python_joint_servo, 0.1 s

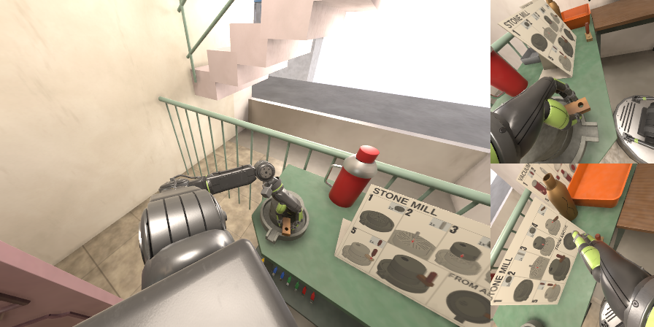R joints 40 41 -38 127 39 -86 131, 490 -113 263, 35 76 -54, 61 -63 -49, 30, tips 55 104 74, 26 144 97, 4 154 102, -18 145 98, -41 125 83. L joints -10 53 6 114 86 -70 -20, 342 281 110, -21 -27 -94, -77 64 -1, 22, tips 16 -28 125, 24 -64 125, 8 -64 125, -10 -43 56, -22 -42 51. Torso joints 448. Base. Head 62 40. Camera 60 76 667, 36 68 -64, 88 -47 0
right.servo_j([0.697, 0.714, -0.655, 2.212, 0.678, -1.502, 2.288])
right.gripper.move(0.030)
right.move_thumb(0.055, 0.104, 0.074)
right.move_index(0.026, 0.144, 0.097)
right.move_middle(0.004, 0.154, 0.102)
right.move_ring(-0.018, 0.145, 0.098)
right.move_little(-0.041, 0.125, 0.083)
left.servo_j([-0.178, 0.926, 0.097, 1.984, 1.497, -1.229, -0.356])
left.gripper.move(0.022)
left.move_thumb(0.016, -0.028, 0.125)
left.move_index(0.024, -0.064, 0.125)
left.move_middle(0.008, -0.064, 0.125)
left.move_ring(-0.010, -0.043, 0.056)
left.move_little(-0.022, -0.042, 0.051)
torso.move(0.448)
base.move(0.000, 0.000, 0.000)
head.move(1.081, 0.699)

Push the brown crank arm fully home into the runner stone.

right.servo_j([0.698, 0.714, -0.655, 2.211, 0.678, -1.501, 2.287])
right.move_thumb(0.055, 0.104, 0.075)
right.move_index(0.026, 0.143, 0.097)
right.move_little(-0.040, 0.125, 0.084)
left.servo_j([-0.199, 0.893, 0.104, 2.046, 1.354, -1.149, -0.151])
left.gripper.move(0.007)
left.move_thumb(0.019, -0.068, 0.106)
left.move_index(0.021, -0.048, 0.119)
left.move_middle(0.006, -0.047, 0.117)
left.move_little(-0.021, -0.042, 0.051)
head.move(1.079, 0.699)
